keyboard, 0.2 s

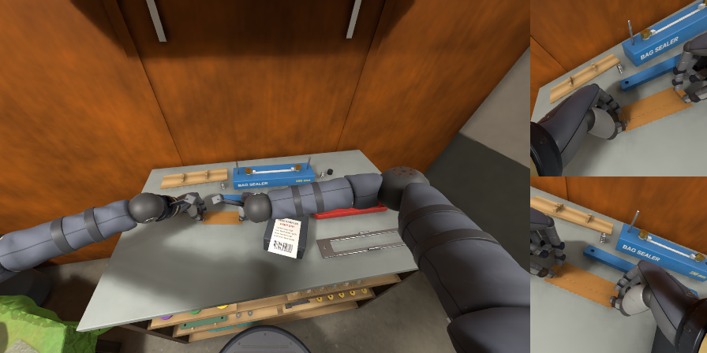R -83 530 366, -29 96 0, 3 1 100, 3, tips 16 33 124, 16 59 125, 7 44 72, -10 40 63, -21 39 57. L -220 529 366, 29 96 0, 4 -1 -100, 3, tips 15 -34 124, 16 -59 125, 7 -44 72, -10 -40 64, -21 -39 58. Base. Head 0 43. Camera 546, 0 68 73, 100 0 0

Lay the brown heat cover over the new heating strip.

R> r5 x3 thumb -1 -1 1 index 0 2 0 middle 0 0 -1 ring 0 0 -3 little 0 1 -1 L> r6 x3 thumb 0 -1 -1 index -1 1 0 middle 0 0 -2 ring 0 0 -2 little 1 0 -2
